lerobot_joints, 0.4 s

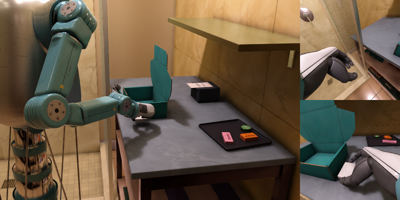R joints -42 9 16 129 22 -27 57, 312 -313 35, 56 49 -67, 66 -75 0, 36, tips 15 11 124, 15 80 125, 6 44 67. L joints 10 17 -50 143 -18 -110 83, 333 89 122, 15 -33 -93, -84 -53 5, 26, tips 15 -26 124, 21 -67 125, 4 -67 125. Torso joints 354. Base. Camera -660 -927 526, 81 48 -34, 51 -86 1
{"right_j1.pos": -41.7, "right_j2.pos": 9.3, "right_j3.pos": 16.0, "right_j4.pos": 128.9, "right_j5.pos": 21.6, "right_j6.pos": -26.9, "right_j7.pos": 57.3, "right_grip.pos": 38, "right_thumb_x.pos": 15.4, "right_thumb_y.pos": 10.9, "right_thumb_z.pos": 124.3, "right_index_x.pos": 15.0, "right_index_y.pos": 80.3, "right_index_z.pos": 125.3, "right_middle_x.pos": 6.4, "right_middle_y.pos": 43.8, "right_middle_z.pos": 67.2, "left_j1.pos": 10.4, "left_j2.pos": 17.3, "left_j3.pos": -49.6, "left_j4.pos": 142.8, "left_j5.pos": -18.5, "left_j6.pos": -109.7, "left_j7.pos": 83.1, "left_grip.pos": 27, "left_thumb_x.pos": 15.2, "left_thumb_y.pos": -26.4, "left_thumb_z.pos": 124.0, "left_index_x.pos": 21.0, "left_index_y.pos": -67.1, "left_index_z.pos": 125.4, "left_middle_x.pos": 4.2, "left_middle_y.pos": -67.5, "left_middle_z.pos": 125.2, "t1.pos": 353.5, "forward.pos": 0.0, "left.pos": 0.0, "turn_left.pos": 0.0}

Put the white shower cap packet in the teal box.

{"right_j1.pos": -42.0, "right_j2.pos": 9.2, "right_j3.pos": 16.8, "right_j4.pos": 131.4, "right_j5.pos": 21.7, "right_j6.pos": -29.1, "right_j7.pos": 57.8, "right_grip.pos": 22, "right_thumb_x.pos": 15.9, "right_thumb_y.pos": 21.8, "right_thumb_z.pos": 123.3, "right_index_x.pos": 15.8, "right_index_y.pos": 69.2, "right_index_z.pos": 124.4, "right_middle_x.pos": 6.4, "right_middle_y.pos": 43.8, "right_middle_z.pos": 63.5, "left_j1.pos": 10.4, "left_j2.pos": 17.3, "left_j3.pos": -49.6, "left_j4.pos": 142.8, "left_j5.pos": -18.5, "left_j6.pos": -109.7, "left_j7.pos": 83.1, "left_grip.pos": 27, "left_thumb_x.pos": 14.9, "left_thumb_y.pos": -26.2, "left_thumb_z.pos": 124.1, "left_index_x.pos": 21.0, "left_index_y.pos": -67.3, "left_index_z.pos": 125.4, "left_middle_x.pos": 4.2, "left_middle_y.pos": -67.9, "left_middle_z.pos": 125.2, "t1.pos": 353.5, "forward.pos": -0.1, "left.pos": 0.0, "turn_left.pos": 0.0}
